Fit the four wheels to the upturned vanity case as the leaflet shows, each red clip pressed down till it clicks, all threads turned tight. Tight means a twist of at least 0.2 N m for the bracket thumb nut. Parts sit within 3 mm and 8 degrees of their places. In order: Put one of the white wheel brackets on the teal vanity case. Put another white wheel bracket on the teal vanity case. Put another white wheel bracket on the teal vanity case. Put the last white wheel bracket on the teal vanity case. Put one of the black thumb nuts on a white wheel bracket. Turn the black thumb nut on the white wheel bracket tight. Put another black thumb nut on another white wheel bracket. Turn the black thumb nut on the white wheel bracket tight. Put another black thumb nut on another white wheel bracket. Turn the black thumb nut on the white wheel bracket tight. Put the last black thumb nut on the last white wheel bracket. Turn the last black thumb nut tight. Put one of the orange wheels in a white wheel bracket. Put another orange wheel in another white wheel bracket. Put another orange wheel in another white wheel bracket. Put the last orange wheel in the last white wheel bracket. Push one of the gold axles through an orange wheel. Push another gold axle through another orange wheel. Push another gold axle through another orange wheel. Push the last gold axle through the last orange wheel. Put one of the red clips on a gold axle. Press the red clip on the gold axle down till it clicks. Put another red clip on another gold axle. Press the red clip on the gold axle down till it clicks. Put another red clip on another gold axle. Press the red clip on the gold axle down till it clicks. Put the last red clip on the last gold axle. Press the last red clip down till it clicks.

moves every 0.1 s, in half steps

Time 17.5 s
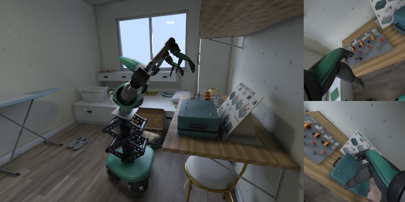C518 R563533513499600499599501483096t515488623i521606624m504606625r487607622l472604602e485533473 L563552602500600500401500517096t515512623i521394624m504394625r487393622l472396602e514543679

hold
R494514503
R484540505
R475554487500504500500
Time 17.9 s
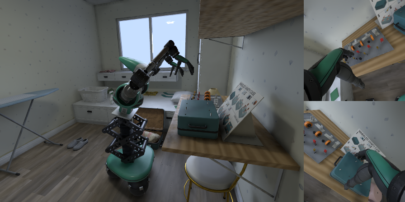C518 R561538514499600499599500483096t515488623i521606624m504606625r487607622l472604602e484535470 L563552602500600500401500517096t515512623i521394624m504394625r487393622l472396602e514543679

R469554456500508500500 L498498499
R462544432500514500500
R455534416502520501500
R451526410502524501500t500506501i500494501m500494500r500494500l500496502
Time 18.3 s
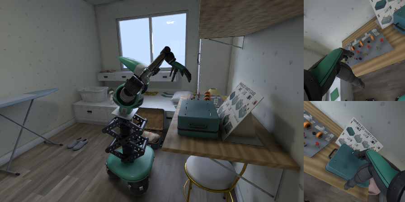C518 R552548498500600500596500471096t515488623i521605624m504606625r487606622l472604602e475544460 L563552602500600500401500517096t515512623i521394624m504394625r487393622l472396602e514543679

R451522407500524500500t500511501i500489501m500488500r500488500l500491504e441536466
R451520407499524502500t500511501i500488501m500488500r500488500
R451518407499524502500t500512500i500488500m500488500r500488500
R451516407500526500500t500512500i500489500m500488500r500488500l501495503
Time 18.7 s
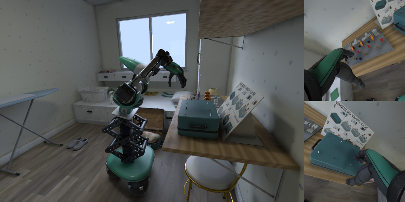C518 R541552478500600500589500454072t515503624i521589626m504590625r488590622l472595606e463553453 L563552602500600500401500517096t515512623i521394624m504394625r487393622l472396602e514543679

R451514407500526500500t500512500i500490500m500488500r500488500l501490503
R451514407499524502500t500512500i500489500m500488500r500488500l500488502
R451514407499524502500t500507500i500497500m500498500r500495500l500490501
R451512410500524500500t502528495i500486498m500493499r500496500l500492500
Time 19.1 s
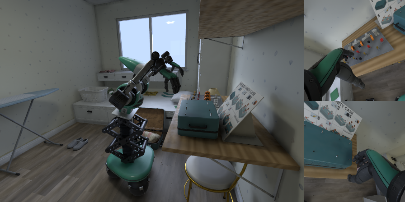C518 R531555457500600501578500438048t515517624i521579626m504580625r488578622l472582609e453562450 L563552602500600500401500517096t515512623i521394624m504394625r487393622l472396602e514543679

R454510413500522500500t500501500i500497500m500496500r500498500l500497500
R461508426497516501500t500508498i500493499m500495499l500497500
R471506445497508501500t499490501i500503500m500500501r500499500
R483504468m500501500
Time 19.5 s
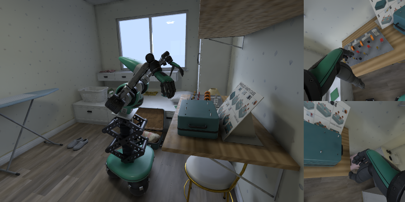C518 R523557443500600500572500430036t515523623i521573625m504575625r488576622l472578609e447568449 L563552602500600500401500517096t515512623i521394624m504394625r487393622l472396602e514543679

R493500487500502500500t500493501
Rt500497501
hold
hold
R500500500
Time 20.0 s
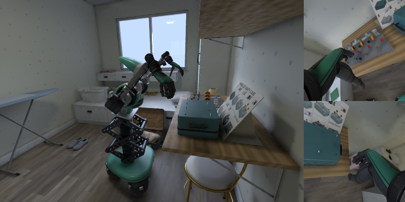C518 R523557442500600500571500430042t515518625i521575625m504576625r488576622l472578609e446569449 L563552602500600500401500517096t515512623i521394624m504394625r487393622l472396602e514543679

hold
Lr500502501
Li501500500m501500500r500525500l501510505
Li502500500m502500500r501555484l504540505
Li502500500r502558458l507562483
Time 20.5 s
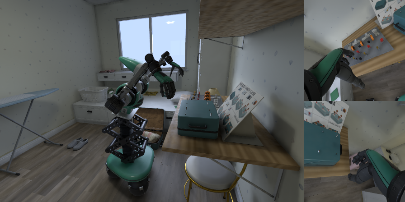C518 R523557442500600500571500430042t515518625i521575625m504576625r488576622l472578609e446569449 L563552602500600500401500517096t515512623i522395624m505394625r488424620l473412609e514543679

Lr502536447l506550456
Ll503522457
Ll500501475
Lr500500496l500500494
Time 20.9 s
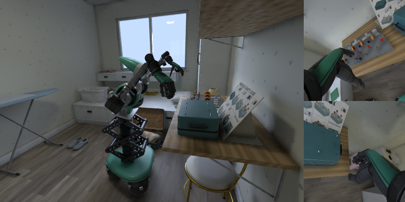C518 R523557442500600500571500430042t515518625i521575625m504576625r488576622l472578609e446569449 L563552602500600500401500517096t515512623i523394624m506394625r490460567l478461562e514543679

L500500500l500500498
R500500500 Ll501500498
R500502500e495496502 L500502500e496494503
Re488490500 Le494488506
Re483484502 Ll500500499e492484507
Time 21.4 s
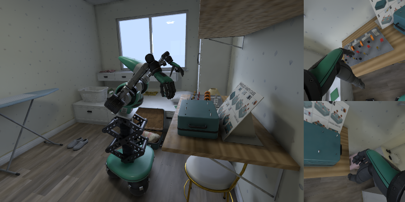C518 R523557442500600500571500430042t515518625i521575625m504576625r488576622l472578609e445568449 L563552602500600500401500517096t515512623i523394624m506394625r490460566l479461560e513541680

Re481482501 Le492482507
R500502500e478478502 Le491478509
Re476474503 Le488474509
Re473472504 Le486470508
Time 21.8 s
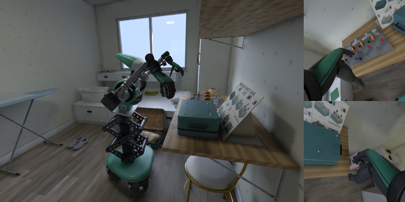C518 R523557442500600500571500430042t515518625i521575625m504576625r488576622l472578609e441563449 L563552602500600500401500517096t515512623i523394624m506394625r490460566l479461560e511536681

Re473470504 Le486470508
Re473468504 L500502500e489470508
Re473466504 Le487468507
Re476466503 Le487468507
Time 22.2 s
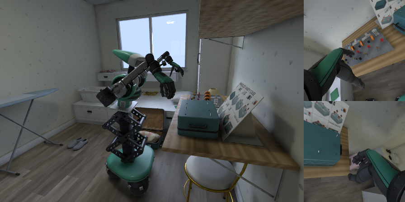C518 R523557442500600500571500430042t515518625i521575625m504576625r488576622l472578609e435556450 L563552602500600501401500517096t515512623i523394624m506394625r490460566l479461560e508530683

R500502500e479468505 L501500498e490470506
Re480468503 Le491470504
Re482468504 L500500500e491470504
R500500500e482468504 Le491472504
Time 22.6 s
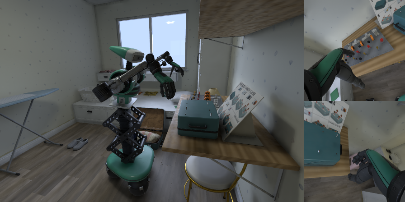C518 R523557442500600500572500430042t515518625i521575625m504576625r488576622l472578609e430549451 L563552602500600501401500517096t515512623i523394624m506394625r490460566l479461560e506523684

R500498500e485468503 Le493472505
Re483466502 L500498500e493468505
Re482460504 Le491464504
R499500502e485466503 Le492470502
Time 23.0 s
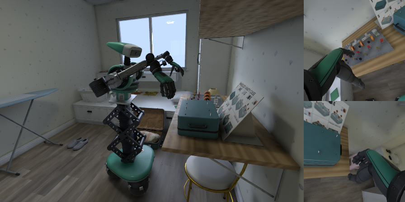C518 R523557442500600500572500430042t515518625i521575625m504576625r488576622l472578609e426541452 L563552602500600501401500517096t515512623i523394624m506394625r490460566l479461560e504516685

Re490478501 Le495480502
Re495486502 L500500500e497488501
Re496488500 L500496500e499490502
Le499494502
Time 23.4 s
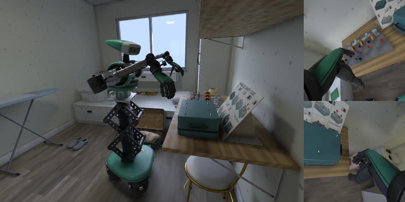C518 R523557442500600500572500430042t515518625i521575625m504576625r488576622l472578609e425537452 L563552602500600501401500517096t515512623i523394624m506394625r490460566l479461560e504512685

R498496499
hold
hold
hold
